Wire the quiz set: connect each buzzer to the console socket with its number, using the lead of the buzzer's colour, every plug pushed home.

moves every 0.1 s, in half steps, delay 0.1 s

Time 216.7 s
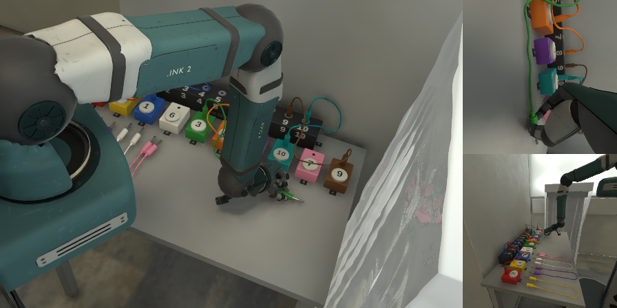C548 R555731423565576491519495598002t515535622i516560624m506544568e516601396

Rt501506499i500493498m500500497
Rt501503499i500494498
Rt501501500i500497499m500501498
Rt501500500i500498500m500501500
Rt500501500i500499500m500500501
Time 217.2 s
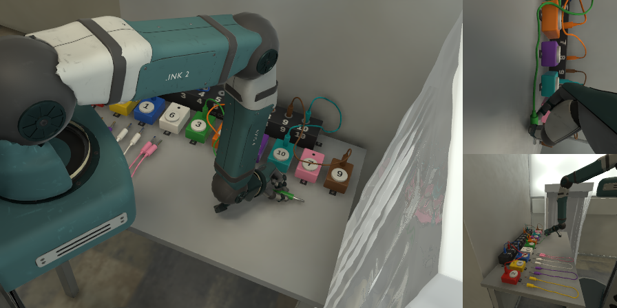C548 R555731423571570494514495599003t515534623i516561625m506545563e515604396

Rt500499500i500501500
hold
hold
hold
hold
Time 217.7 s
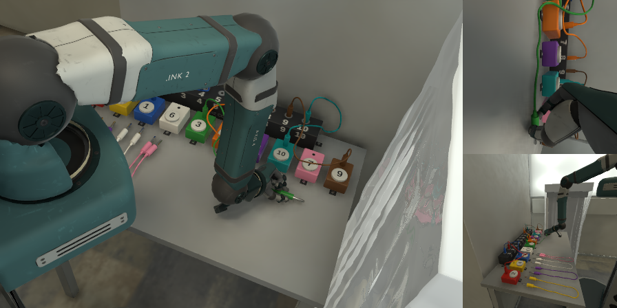C548 R555731423571570494514495599005t514534623i515563625m507544564e515604396

Rt501502500i500496499m500499509
Rt502508498i501491497m500499506
Rt502513496i502486495m500500502
Ri502487496m500500497
Rt503513496
Rm500500497
